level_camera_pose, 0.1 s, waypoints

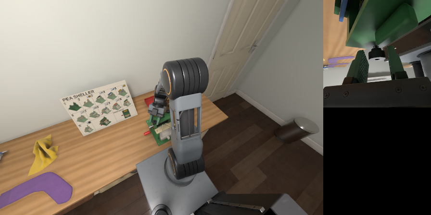R -43 580 361, -21 84 -51, 93 1 -36, 37. Base. Camera 756, 0 78 63, 100 0 0
R489645340479584449593501464037 B500500500

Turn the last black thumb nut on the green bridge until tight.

R489645340482588456596505471037
